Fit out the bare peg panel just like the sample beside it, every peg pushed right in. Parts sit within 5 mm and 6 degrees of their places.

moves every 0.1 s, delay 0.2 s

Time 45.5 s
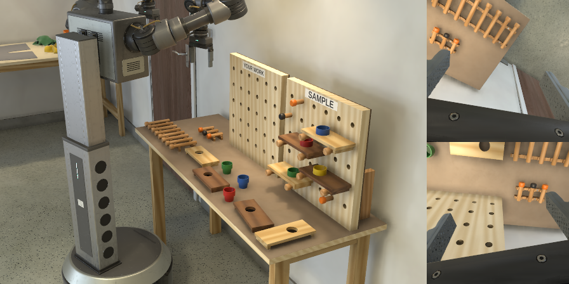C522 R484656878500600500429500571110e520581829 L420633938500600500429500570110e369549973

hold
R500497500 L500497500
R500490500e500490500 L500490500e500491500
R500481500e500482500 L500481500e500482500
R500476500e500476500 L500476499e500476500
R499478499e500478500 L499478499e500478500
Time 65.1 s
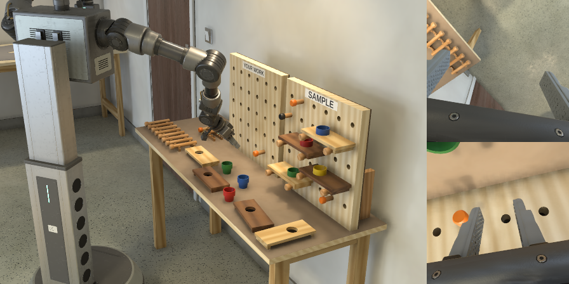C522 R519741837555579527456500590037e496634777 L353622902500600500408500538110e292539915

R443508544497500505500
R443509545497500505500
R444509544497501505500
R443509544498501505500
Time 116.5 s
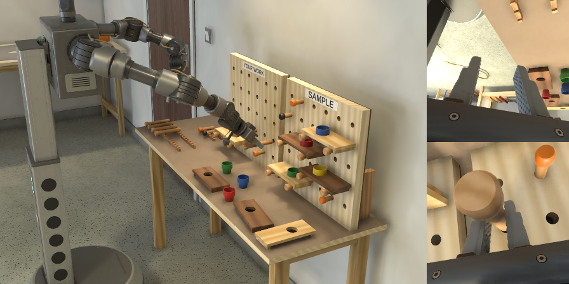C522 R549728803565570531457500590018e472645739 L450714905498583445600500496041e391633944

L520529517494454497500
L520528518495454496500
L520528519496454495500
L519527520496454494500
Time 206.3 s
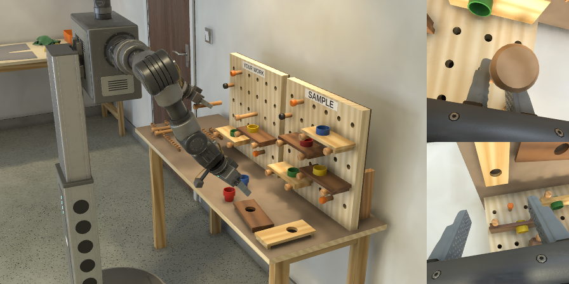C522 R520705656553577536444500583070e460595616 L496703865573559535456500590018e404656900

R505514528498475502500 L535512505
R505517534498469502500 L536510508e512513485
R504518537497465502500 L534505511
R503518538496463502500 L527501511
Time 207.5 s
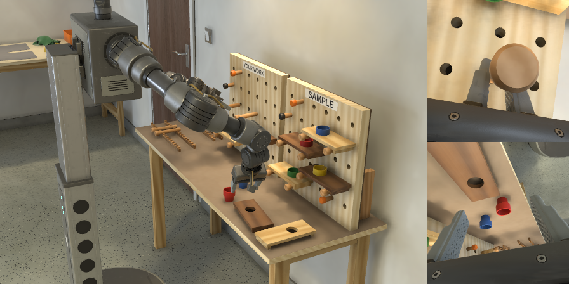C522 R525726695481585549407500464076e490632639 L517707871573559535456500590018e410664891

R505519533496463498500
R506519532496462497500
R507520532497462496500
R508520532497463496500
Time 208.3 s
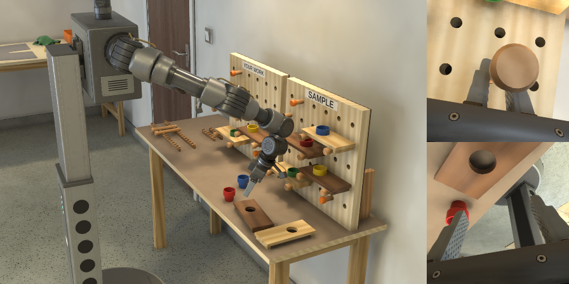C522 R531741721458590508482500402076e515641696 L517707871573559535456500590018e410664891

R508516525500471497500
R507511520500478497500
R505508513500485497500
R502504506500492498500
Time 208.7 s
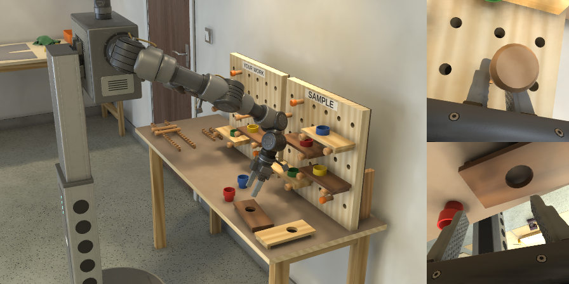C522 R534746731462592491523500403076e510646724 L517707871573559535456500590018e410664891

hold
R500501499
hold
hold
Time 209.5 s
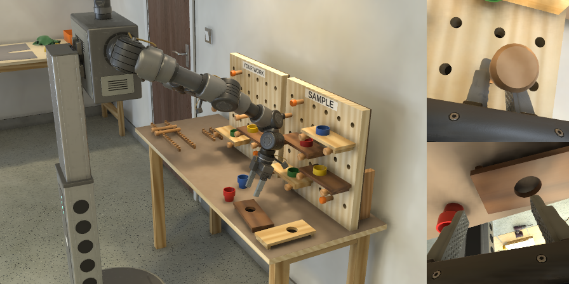C522 R535748733465593489530500405076e509646727 L517707871573559535456500590018e411664891

L505500502
L505500502
L505499502
hold
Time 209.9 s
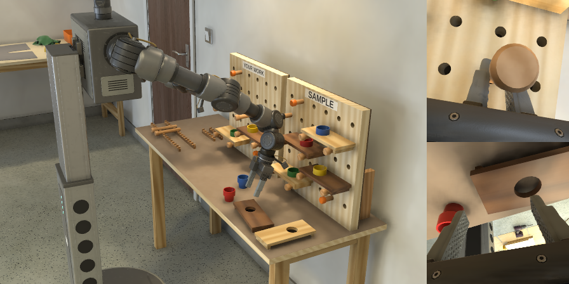C522 R535748733465593489530500404076e509646727 L519707872572560535456500590018e411665890

L501500500
hold
hold
R497506499 L504500502
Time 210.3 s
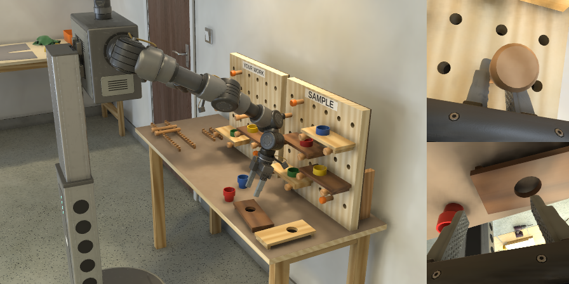C522 R535748733465593489530500404076e509646727 L520707872572559535456500590018e412665889

R494514499 L508500504
R491522498 L511500506
R491525498500500501500 L512500506
R490525498 L512500506
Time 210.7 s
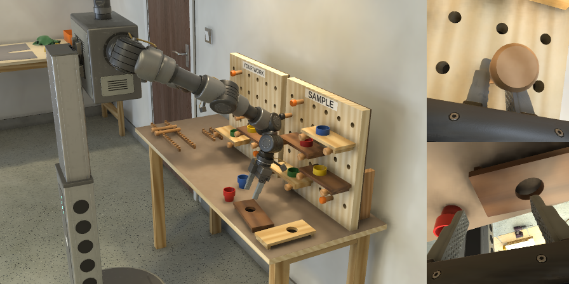C522 R533752732465593489530500405076e507650728 L522707873572560535456500590018e413665888

R491523498 L510500505
R493520498 L506500503
R494517498500500499460
R497510499500500499460
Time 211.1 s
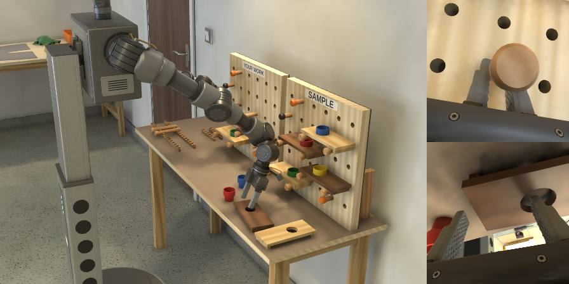C522 R529762732464592489530500405076e502658729 L526707875572559535456500590018e416664887

R499505500501500500460 L501500500500500500516
R500501500501500500460
R500500500500500500460 L500499500
R500500500500500500490
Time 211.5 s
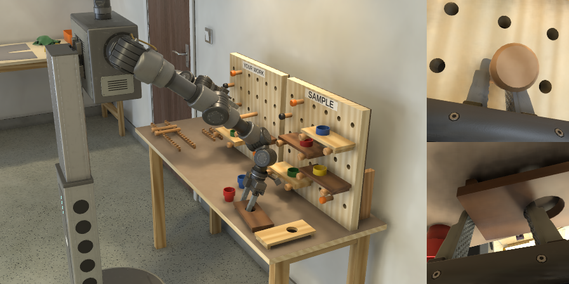C522 R528764731464593489530500405054e500660729 L526707875572559535456500590027e416664887

R500500500500500500490
R500500500500500500490
L500500500
hold
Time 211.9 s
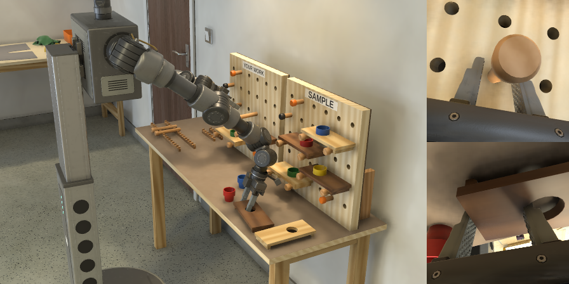C522 R528764731464593489530500405054e500660729 L526707875572559535456500590034e416664887

R500498500 L499499499
R500491500 L493494497e496496506
R500481500500502500500 L486489494
R499469502499506500500e526470477 L479482493
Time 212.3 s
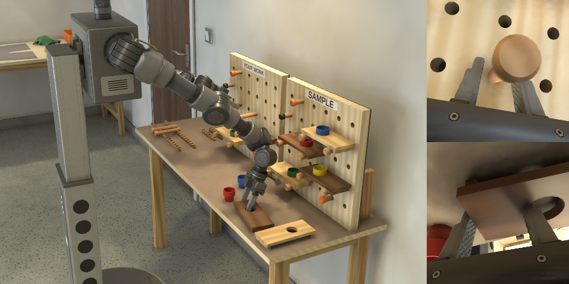C522 R528763731464593489530501405053e501659729 L526706875572560535456500590034e415664888

R497461506499510501500e530463462 L475478492
R498455513500517501500 L474475497500500500504
R498452522500526501500 L474474505500500501500
R499453532500534500500e516472459 L471483516
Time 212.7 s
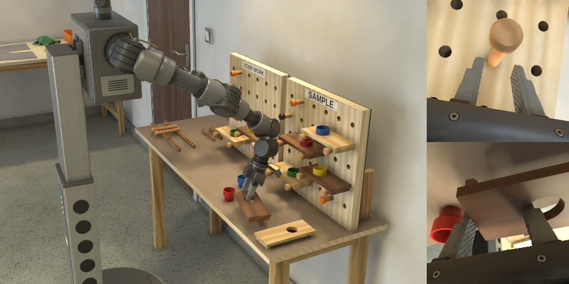C522 R528750734463593494517500401053e512646716 L517698872572559535456500590037e409664891

R498456543500538500500e510479468 L468499524500500501500
R496463549500539501500e504488477 L463517530499500502500
R497467553501539501500 L458527534
R498469554501539501500 L452534536499500502500
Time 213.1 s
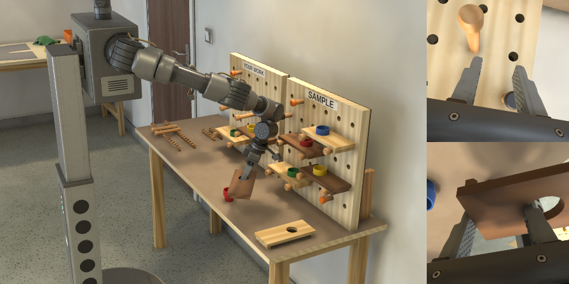C522 R528733749464593512468500405053e516638703 L504696880571561535456500590038e396663896

R498469554501539501500 L451534536
R499468553500539501500 L450534537499500502500
R499468553500539501500 L450535537499500502500
R500469553501539501500 L451535538499500502500
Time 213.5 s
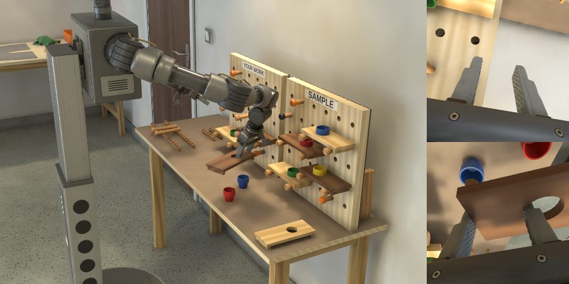C522 R527720770475592529424500435053e516638700 L485710895570563534456500590038e376657903

R500469553501539501500 L451535538e466481507
R500469552500539501500 L451534537499500502500
R500469551500539500500 L451535537
R500469551500540500500e500491542 L451535537499500502500
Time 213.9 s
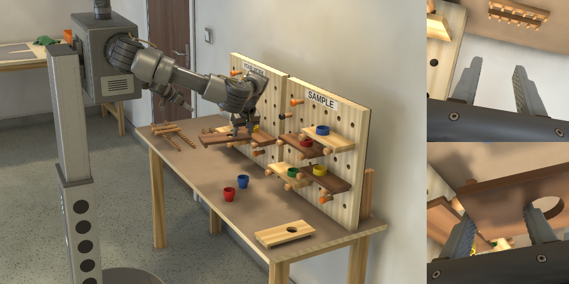C522 R527708791493592539401500483053e515639707 L466724910568565533457500590038e362650906

R500468550501539500500e501479548 L451535537499500502500
R500468550501538501500e501464555 L451534537499500502500
R500468549501539500500e497454561 L451535538500500502500
R500473545500538500500e490454564 L453533535500500502500
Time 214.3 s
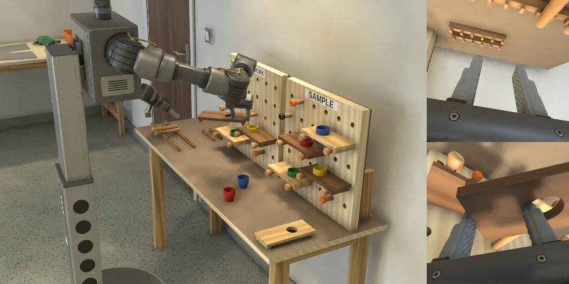C522 R528696811514592537407500536053e516632725 L447738925567567532457500590038e354647906

R500479540500535500500 L457530532
R501493534500532500500 L465523526499499501500
R502511528501530500500 L474515518
R508523522501524500500 L485507510500500501500
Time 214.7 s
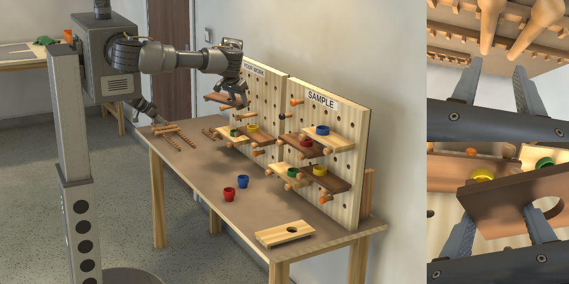C522 R528688828530592526435500576053e509619750 L430750938566569531457500590038e351649904

R518527519501517500500 L494503504
R524522516500509500500
R523516512500504500500
R517508508
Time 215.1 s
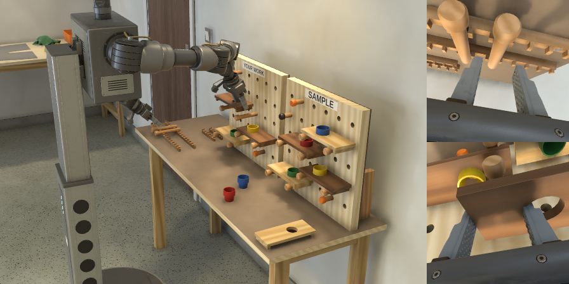C522 R534697837536592517456500590053e497622766 L426752941565569531457500590038e351650904

hold
R503501500
hold
hold
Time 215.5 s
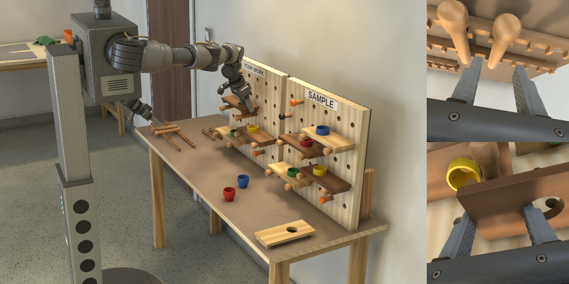C522 R538699839537591517457501590053e493622771 L426752941565569531457500590038e351650904

hold
hold
R500500500
R501502501
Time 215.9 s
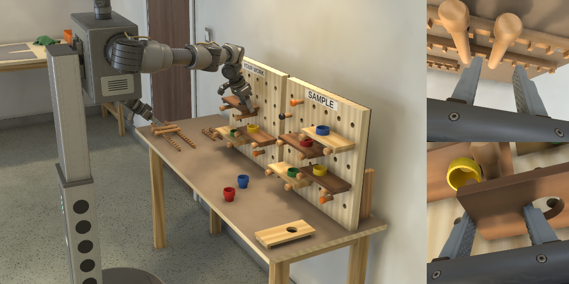C522 R538699839537592517457500590053e493622771 L426752941565569531457500590038e351650904

R502504502
R501505501
R500505501
R500506500
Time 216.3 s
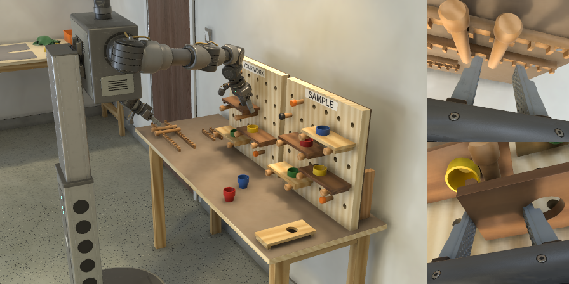C522 R539700839536592517457500590053e491622772 L426752941565569531457500590038e351650904

R500506499
R500506499
R500505500
R500505500
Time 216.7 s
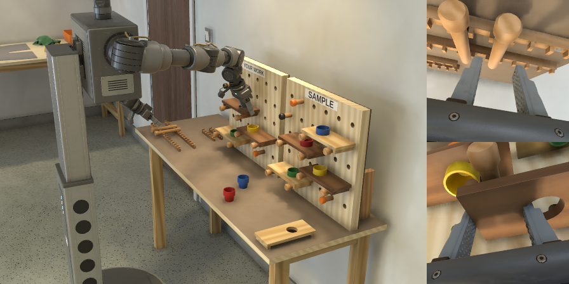C522 R539703839536592517457500590053e490624773 L426752941565569531457500590038e351650904

R500505500
hold
hold
R500499500
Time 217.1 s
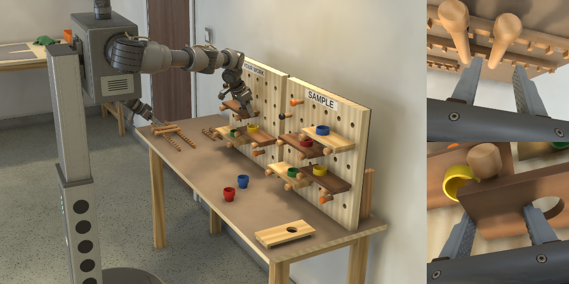C522 R539705839536592517457500590054e489625773 L426752941565569531457500590038e351650904

hold
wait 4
R500500500500500500516 L506506502
L512514505
L517519508
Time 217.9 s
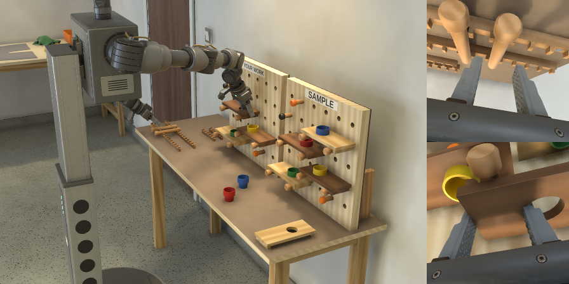C522 R539704839537592517457501590057e489625774 L426753941565569531457500590038e352651903

R500500500 L518520509
L517518508
R500498499 L514515506500499500462
R497492497 L508509504
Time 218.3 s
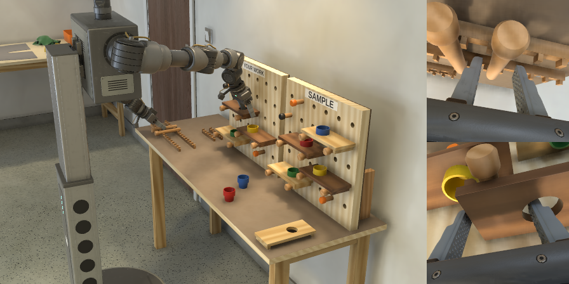C522 R539705840536592517457500590069e489625774 L433760944565569531457500590038e360660900

R493483496 L504504502
R488473492
R485470487501499500503
R485477476501498499500
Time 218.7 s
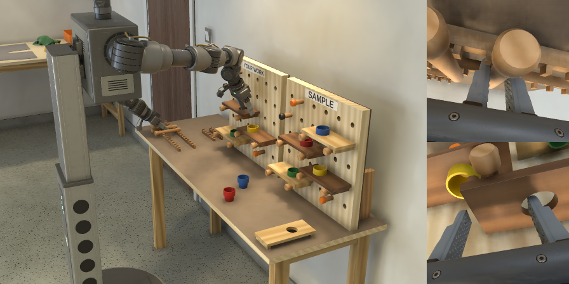C522 R536699838537591517457500590069e495623769 L436763945565569531456500590018e364663898

R486488466501496498500
R486503454502494497500e532514446
R487513446502492496500e531513439 L500499499
R486522440502491495500e527514435 L500491499
